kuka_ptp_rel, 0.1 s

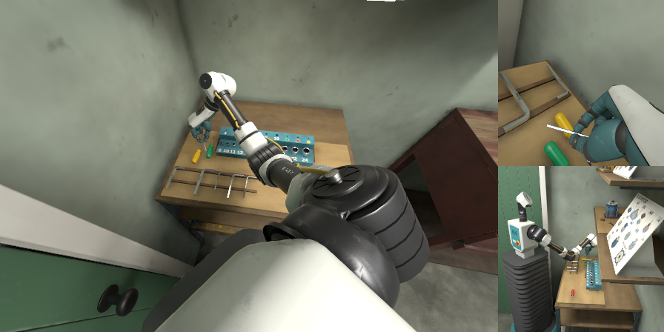R joints 38 20 77 58 -103 -54, 537 -255 118, -9 11 -99, 41 91 6, 0, tips 16 39 124, 16 55 125, 7 44 68, -10 41 61, -21 40 54. Torso joints 447. Base. Head -43 55. Camera 45 -53 658, 42 -38 -82, -68 -74 0

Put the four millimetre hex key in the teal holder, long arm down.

PTP_REL {A1 0.35, A2 1.42, A3 -0.60, A4 1.29, A5 0.49, A6 -4.66}
